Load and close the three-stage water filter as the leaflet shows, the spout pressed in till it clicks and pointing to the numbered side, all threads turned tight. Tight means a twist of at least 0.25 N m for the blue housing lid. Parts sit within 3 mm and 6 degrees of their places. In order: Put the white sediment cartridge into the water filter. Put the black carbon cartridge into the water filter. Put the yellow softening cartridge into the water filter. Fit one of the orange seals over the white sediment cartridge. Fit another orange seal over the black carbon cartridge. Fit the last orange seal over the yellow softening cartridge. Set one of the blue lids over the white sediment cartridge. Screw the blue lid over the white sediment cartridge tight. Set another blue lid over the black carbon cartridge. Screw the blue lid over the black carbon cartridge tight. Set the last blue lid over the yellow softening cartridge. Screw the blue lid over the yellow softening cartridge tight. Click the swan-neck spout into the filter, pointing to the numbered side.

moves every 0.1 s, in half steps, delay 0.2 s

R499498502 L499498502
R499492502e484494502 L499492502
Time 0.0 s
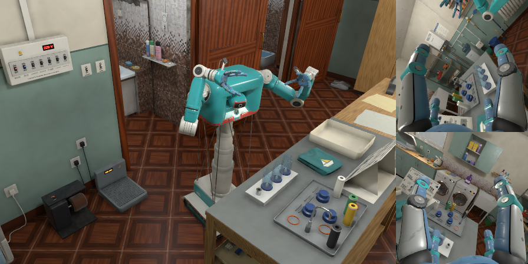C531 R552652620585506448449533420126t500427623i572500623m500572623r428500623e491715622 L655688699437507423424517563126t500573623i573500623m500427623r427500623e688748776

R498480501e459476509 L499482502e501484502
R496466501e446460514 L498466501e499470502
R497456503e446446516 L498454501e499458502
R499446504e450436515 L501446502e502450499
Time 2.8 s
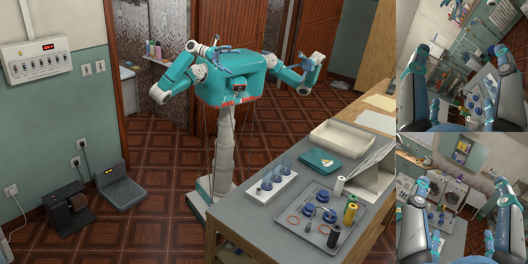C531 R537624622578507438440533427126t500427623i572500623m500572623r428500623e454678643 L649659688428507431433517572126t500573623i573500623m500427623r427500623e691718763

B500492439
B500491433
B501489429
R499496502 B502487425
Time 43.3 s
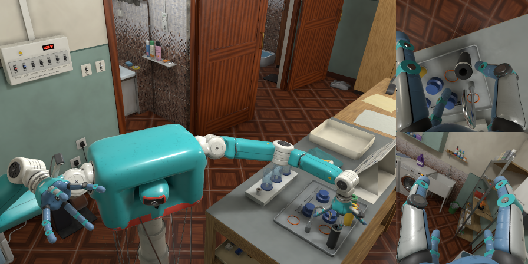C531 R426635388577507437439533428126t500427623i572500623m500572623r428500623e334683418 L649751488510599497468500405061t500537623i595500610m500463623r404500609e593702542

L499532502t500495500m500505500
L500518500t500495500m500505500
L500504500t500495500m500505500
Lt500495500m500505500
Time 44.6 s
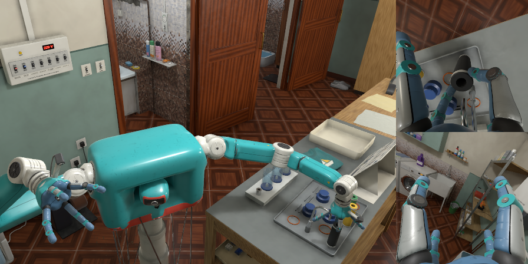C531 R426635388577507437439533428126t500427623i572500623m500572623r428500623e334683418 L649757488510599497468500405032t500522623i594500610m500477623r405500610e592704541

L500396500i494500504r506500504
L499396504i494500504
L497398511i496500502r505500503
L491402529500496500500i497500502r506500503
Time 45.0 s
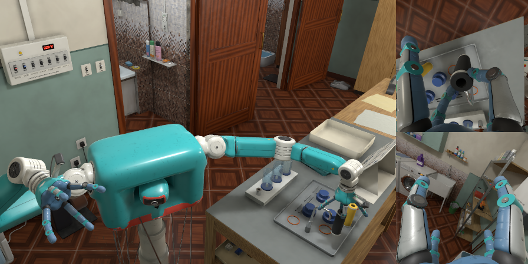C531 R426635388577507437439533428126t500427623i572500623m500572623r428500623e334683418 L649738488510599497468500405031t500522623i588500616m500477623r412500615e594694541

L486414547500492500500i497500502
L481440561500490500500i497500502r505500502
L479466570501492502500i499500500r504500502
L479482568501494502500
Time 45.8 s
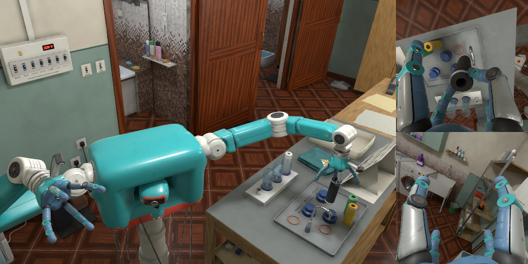C531 R426635388578507437439533428126t500427623i572500623m500572623r428500623e334683418 L643710506510599498475500403031t500522623i580500620m500477623r424500622e589675559

L481504561500494500500e489560544
L472504582500492500500e480572557
L468506597500490500500e474570559
L469506601500490500500e468556558
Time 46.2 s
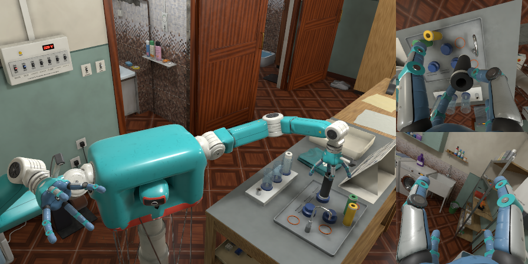C531 R426635388577507437439533428126t500427623i572500623m500572623r428500623e334683418 L639711517510599498479500402031t500522623i577500621m500477623r425500622e586683568

L468506599500490500500e461536562
L468506597502490501500e453516566
L466508598502490501500e449510565
L467506596500492500500e446510562
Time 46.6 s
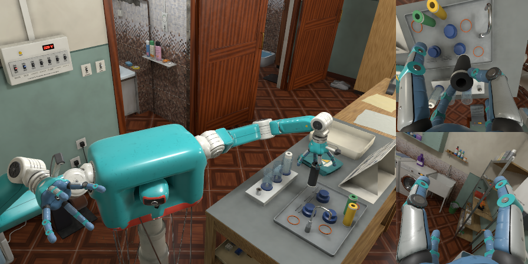C531 R426635388577507437439533428126t500427623i572500623m500572623r428500623e334683418 L632713539511599498486499401031t500522623i576500622m500477623r425500622e579695582

L467508596500492500500e443510559
L467508596501490502500e440504555
L468508597501490502500e436494554
L468506597502490499500e436498548
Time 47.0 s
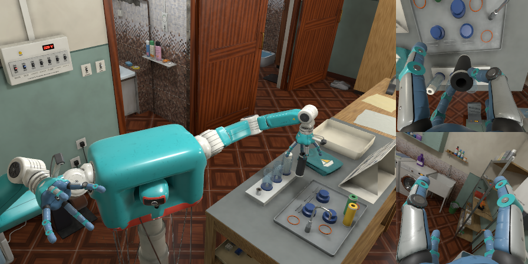C531 R426635388577507437439533428126t500427623i572500623m500572623r428500623e334683418 L625716560511599499493499400031t500522623i576500622m500477623r425500622e566698596

L469506593502490499500e442506538
L470508591500492500500
L474506581500492500500
L477504568500494500500
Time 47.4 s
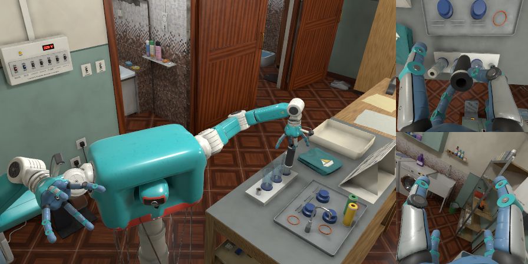C531 R426635388577506437439533428126t500427623i572500623m500572623r428500623e334683418 L618718581510599500501500400031t500522623i576500622m500477623r425500622e553698606

L485502543500496500500
hold
L501498502
hold
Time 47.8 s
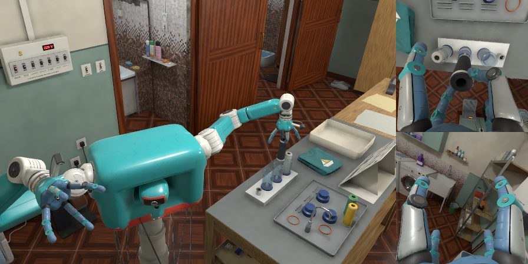C531 R426635388577506437439533428126t500427623i572500623m500572623r428500623e334683418 L613719595511599500505499400031t500522623i576500622m500477623r425500622e544699611

hold
hold
hold
L499498498
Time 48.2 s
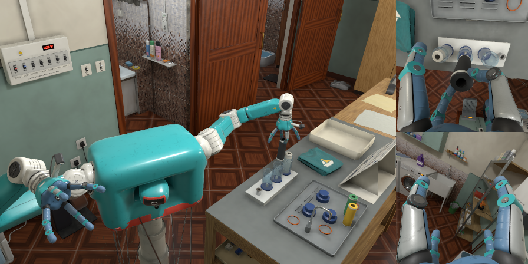C531 R426635388577507437439533428126t500427623i572500623m500572623r428500623e334683418 L613719596511599500505500400031t500522623i576500622m500477623r425500622e544699611

L499498498
hold
hold
L499508498
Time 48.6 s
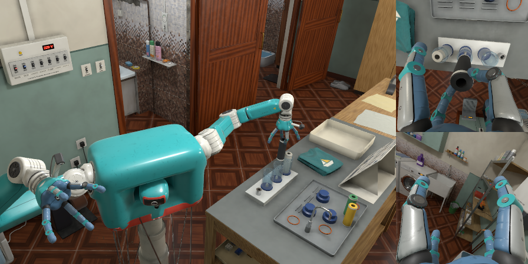C531 R426635388577507437439533428126t500427623i572500623m500572623r428500623e334683418 L613720596511599500505500400031t500522623i576500622m500477623r425500622e544699611

L499522498
L499528498
L499528498
L500524500
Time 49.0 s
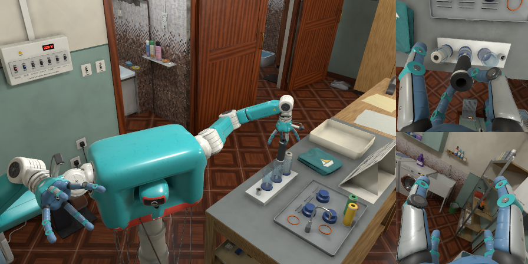C531 R426635388577507437439533428126t500427623i572500623m500572623r428500623e334683418 L613722595511599500505500400031t500522623i576500622m500477623r425500622e543700611

L500520500
L498510501
hold
hold
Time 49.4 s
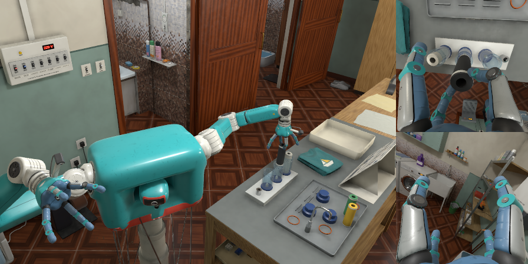C531 R426635388577507437439533428126t500427623i572500623m500572623r428500623e334683418 L613728595511599500505500400031t500522623i576500622m500477623r425500622e542703611

hold
L500520500e495518497
L500546500e490534494
L500562500e486536495
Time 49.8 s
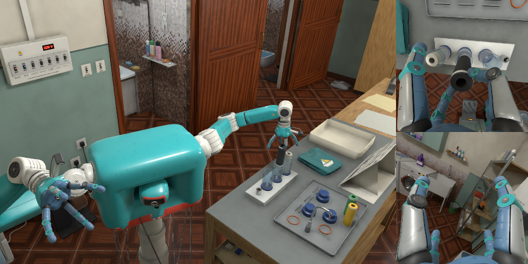C531 R426635388577506437439533428126t500427623i572500623m500572623r428500623e334683418 L613729595511599500505500400031t500522623i576500622m500477623r425500622e542704611

L500568500
L500564500
L498556501
L498542501
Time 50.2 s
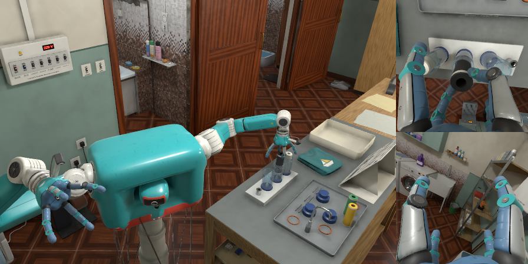C531 R426635388577506437439533428126t500427623i572500623m500572623r428500623e334683418 L613743595510599500505500400031t500522623i576500622m500477623r425500622e539711610

L500528500
L500512500
hold
hold
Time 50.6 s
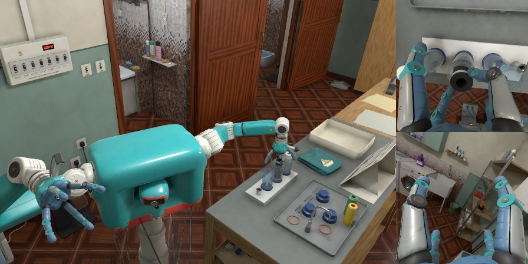C531 R426635388577506437439533428126t500427623i572500623m500572623r428500623e334683418 L613752595510599500505500400031t500522623i576500622m500477622r425500622e537715609

Lt500487494i499500500m500518492
L500492500t500496498m500507498
L500476500t500501500i501500500m500499500
L503462495499500498500t500502500i501500500m500498500
L517464479500500494500t500503500m500497500e517494495
L533474460501500489500t500504500m500496500e529504486
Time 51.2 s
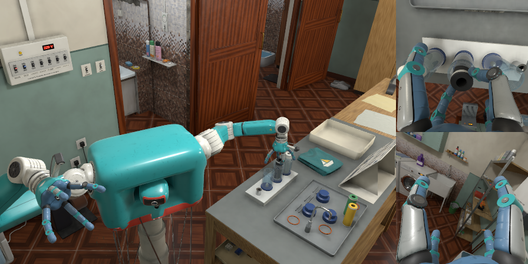C531 R426635388577506437439533428126t500427623i572500623m500572623r428500623e334683418 L613750595511599500505500400034t500523623i576500622m500476623r425500622e538714609

L549490442500500485500t500512500i509500495m500489500r490500495e538512480
L560502428501500481500i514500492r488500494e545514474
L564506423501498481500i514500491r489500493e548516469
L564504423501498481500i509500493r490500493e549514466
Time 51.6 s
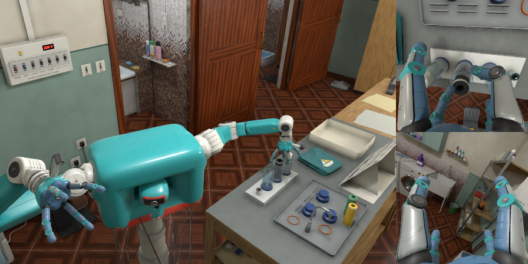C531 R426635388577506437439533428126t500427623i572500623m500572623r428500623e334683418 L619745587518598501505500400045t500529623i578500621m500471623r422500621e543714607

L564506423501498479500m500498500r492500494e548516462
L564506423503500479500r492500494
L562506423503500479500i504500497
L562506423501500479500
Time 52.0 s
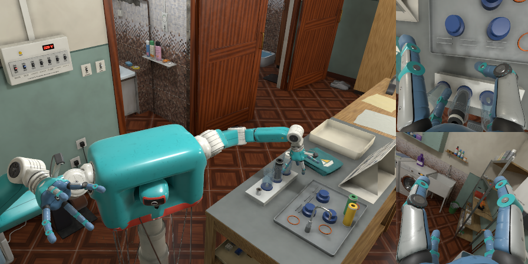C531 R426635388577507437439533428126t500427623i572500623m500572623r428500623e334683418 L632746572530595502506500400059t500536623i590500614m500464623r410500614e554717599

L563506425501500481500
L564506423501500481500i503500497e546510446
L564508423501500479500i503500497e543514443
L562508423501500479500i503500497e542510441
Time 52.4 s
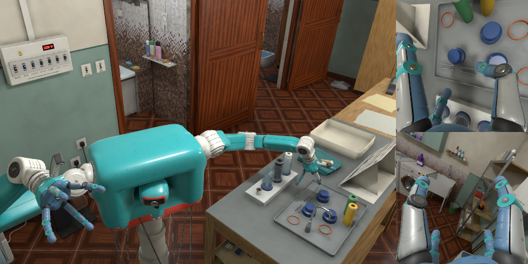C531 R426635388577506437439533428126t500427623i572500623m500572623r428500623e334683418 L649748554546589504507501400060t500536623i593500612m500463623r404500609e565718590

L562506423501500479500i502500498e541508437
L562504423501498479500e538508434
L561506424501500481500e537504430
L559506426501500481500i502500498e537486438
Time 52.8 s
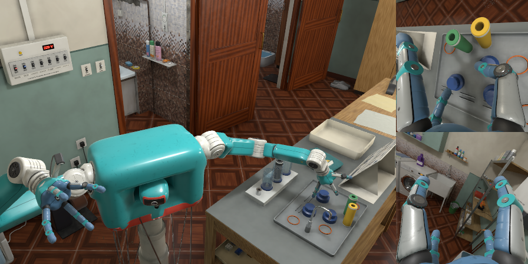C531 R426635388577507437439533428126t500427623i572500623m500572623r428500623e334683418 L663750537559581505508501400060t500536623i592500612m500463623r404500609e575720577

L552504437500500484500e534472450
L540504454499500488500e527474460
L521500476e513484480
L505498495499500498500
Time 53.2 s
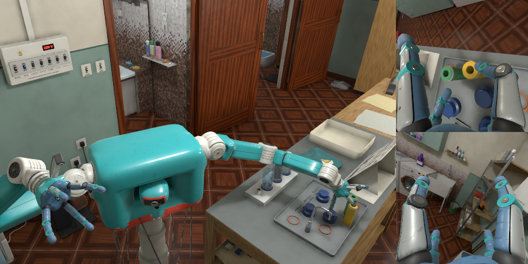C531 R426635388577507437439533428126t500427623i572500623m500572623r428500623e334683418 L677751521569572507509501400060t500536623i590500613m500463623r404500609e583718563

hold
hold
L500498500
hold
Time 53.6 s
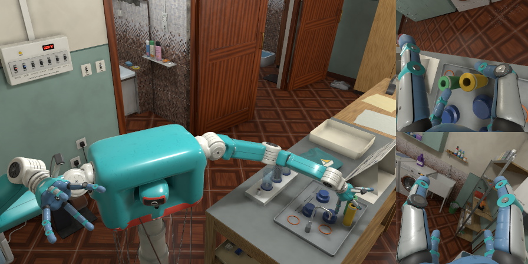C531 R426635388577507437439533428126t500427623i572500623m500572623r428500623e334683418 L679752518571570507509501400060t500536623i590500614m500463623r404500609e585716560

L499508504t500495500i506500495m500505500
L498524509499500498500
L498534509t500495500
L498534507t500495500i503500497m500505500
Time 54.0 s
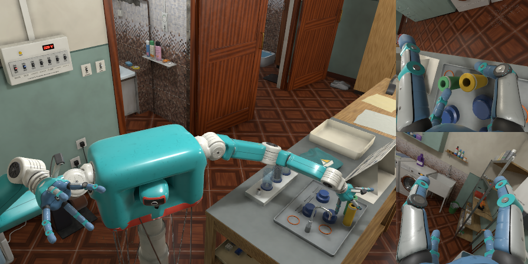C531 R426635388577507437439533428126t500427623i572500623m500572623r428500623e334683418 L679752518571570506509500400059t500536623i590500614m500464623r404500609e585716560

L499524502t500495500m500505500e498502501
Lt500495500
Lt500495500m500505500
Lt500496500m500505500
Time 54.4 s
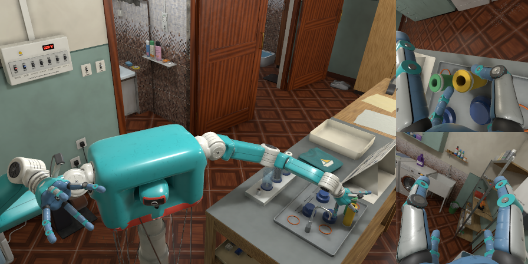C531 R426635388577507437439533428126t500427623i572500623m500572623r428500623e334683418 L679760519572569506509500400045t500528623i594500610m500470623r404500609e584718561

Lt500496500
Lt500496500m500505500
Lt500498499m500504499
L499486502t500492496i501500499m500514494r502500501
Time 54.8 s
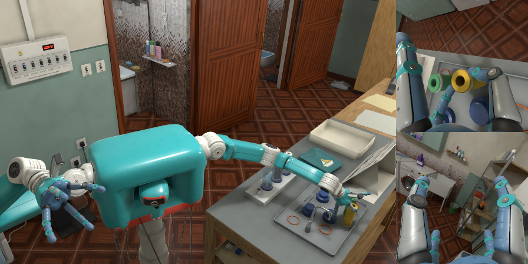C531 R426635388577507437439533428126t500427623i572500623m500572623r428500623e334683418 L679760519572569506509500400035t500523623i593500611m500475623r404500609e584718561

L499464502500502500500t500485493i498500501m500522489r504500504
L489442511500504500500t500484492i496500503m500524488r505500504
L471428524500510500500t500483492i495500503r505500504
L450432538499514502500i497500502r505500504e475462579
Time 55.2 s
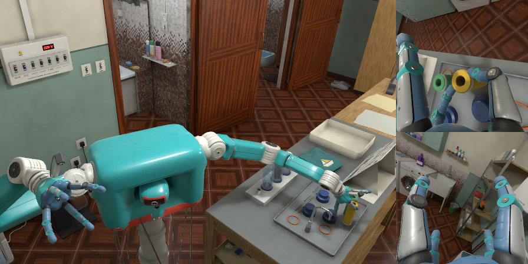C531 R426635388577507437439533428126t500427623i572500623m500572623r428500623e334683418 L679755520572569506508500400032t500522623i590500614m500477622r407500611e584716562

L431448551499516502500i499500501r505500504e458474592
L421464560501516502500r506500504
L418470565501516502500
L416470566501516502500
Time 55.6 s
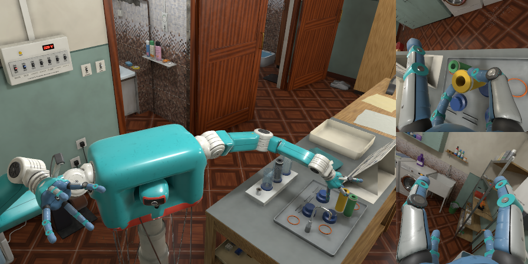C531 R426635388577507437439533428126t500427623i572500623m500572623r428500623e334683418 L667743528571570498497500400031t500522623i584500618m500477622r412500616e579708578

L416470566501516502500r504500502
L418470565500516500500e413508571
L418470565500516500500i499500500r504500502e407534556
L417472563500516500500r504500502e403556540
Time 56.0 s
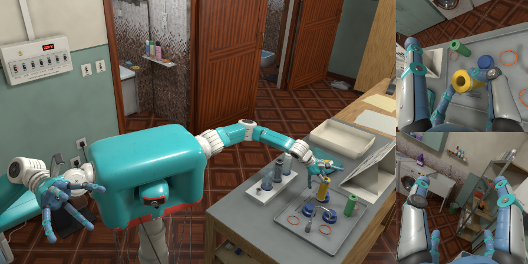C531 R426635388577507437439533428126t500427623i572500623m500572623r428500623e334683418 L650738540570571490486500401031t500522623i585500617m500477622r417500618e563706597

L417472563498516501500e403568524
L417472563498516501500i496500502r503500501e406570511
L415474564500516500500i494500503r503500501e409562501
L415476564500516500500e413550498
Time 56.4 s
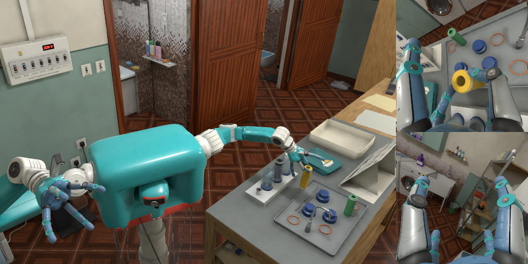C531 R426635388577507437439533428126t500427623i572500623m500572623r428500623e334683418 L630731555568571480472500404031t500522623i584500618m500477622r422500621e542716607

L417474563500516500500i495500502e416540495
L419474563498516501500e425536491
L419476561498516501500e427526490
L426478555498516499500e443526486
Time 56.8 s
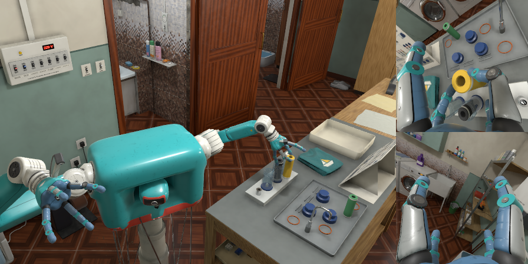C531 R426635388577506437439533428126t500427623i572500623m500572623r428500623e334683418 L612725568566570472460501408031t500522623i577500621m500477622r424500622e523727607

L436480548499514498500e453520488
L457488532498508501500
hold
L497498503
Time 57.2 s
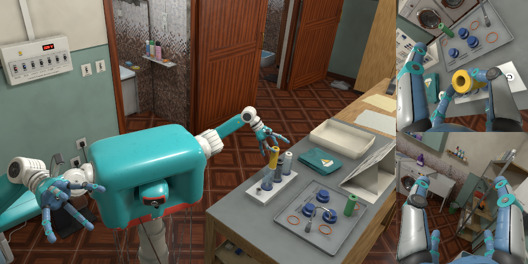C531 R426635388577507437439533428126t500427623i572500623m500572623r428500623e334683418 L596720579563569465451501413031t500522623i576500621m500477622r424500622e510732604

L500498500500500500500
hold
L501504502
L502516501
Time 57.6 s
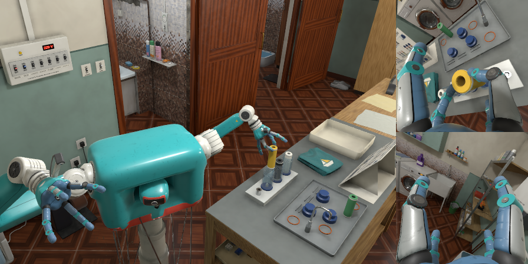C531 R426635388577506437439533428126t500427623i572500623m500572623r428500623e334683418 L595720580563569464450500413031t500522623i576500621m500477622r424500622e508731604

L502524499
L500528500
L500526500
L500524500
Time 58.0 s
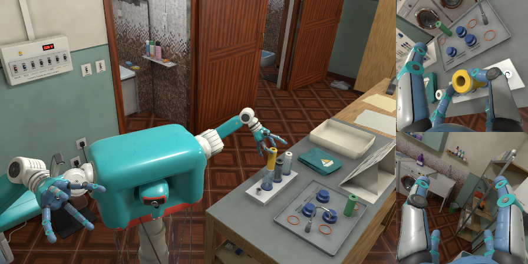C531 R426635388577507437439533428126t500427623i572500623m500572623r428500623e334683418 L596724580563569464450500413031t500522623i576500621m500477622r424500622e507733603

L500516500
hold
hold
hold
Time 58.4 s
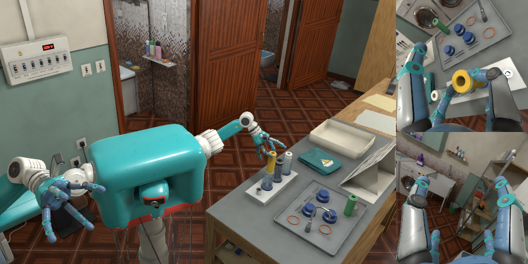C531 R426635388577507437439533428126t500427623i572500623m500572623r428500623e334683418 L596729580563569464451500413031t500522623i576500621m500477622r424500622e505737600

L500520500
L500544500
L500562500
L498568501
L498564501e482532463
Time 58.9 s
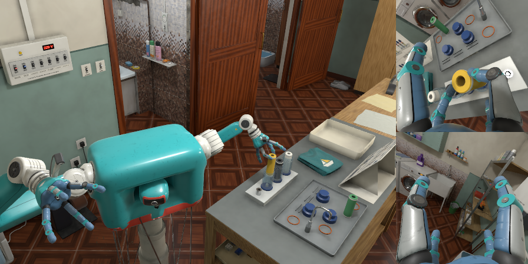C531 R426635388577506437439533428126t500427623i572500623m500572623r428500623e334683418 L596734580563569464451500413031t500522623i576500621m500477622r424500622e503739598

L501556502e487526468
L500542500e489518476
L498528501e492512484
L498514501
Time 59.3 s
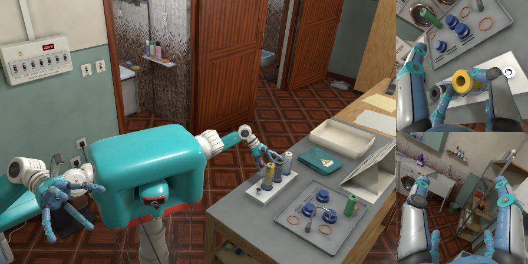C531 R426635388577507437439533428126t500427623i572500623m500572623r428500623e334683418 L596749580563569464450500413031t500522623i576500621m500477622r424500622e499746590

hold
hold
hold
L500498500t500491497m500512496
